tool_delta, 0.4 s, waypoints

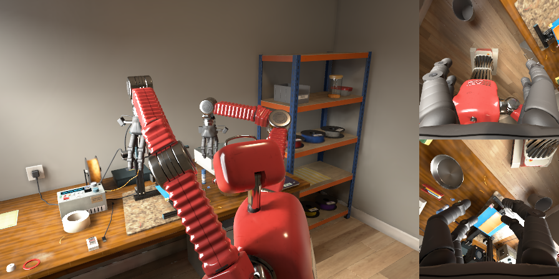R -10 488 1341, 0 100 0, -27 0 -96, 55, tips 18 -40 147, 18 31 147, -18 31 147, -18 -31 147. L -222 346 927, 0 100 0, 27 0 96, 126, tips 18 74 147, 18 -74 147, -18 -74 147, -18 74 147. Camera 794, -1 30 95, 100 3 0

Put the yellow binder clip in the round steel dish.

R500501500500500500475t500516500i500489500m500489500r500511500 L499500497
